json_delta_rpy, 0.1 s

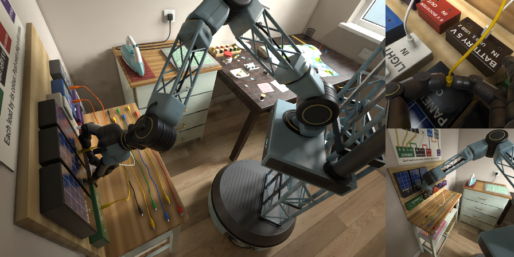R 725 495 996, 81 18 -56, -57 43 -70, 5, tips 0 -16 156, 30 96 176, 0 12 158, -30 97 176. Base. Camera 335 702 1519, 18 -64 -75, -92 -37 10

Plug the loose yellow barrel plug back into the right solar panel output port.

{"arm": {"position": {"x": -1.9, "y": -0.7, "z": 0.2}, "grip": 0.00}}
